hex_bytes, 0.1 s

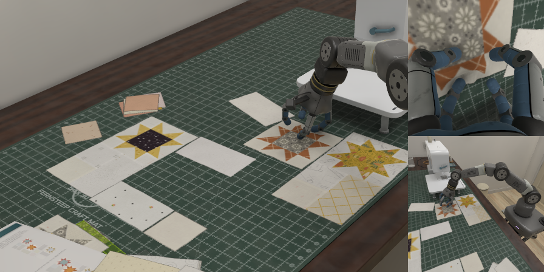R 186 784 1374, -29 91 31, 16 -27 95, 50, tips 0 -33 123, 31 0 123, 0 31 123, -31 0 123. Camera 807, -3 50 86, 100 5 0

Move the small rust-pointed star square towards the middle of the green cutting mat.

8268077808008008008EB800800800800800800800800800800800800
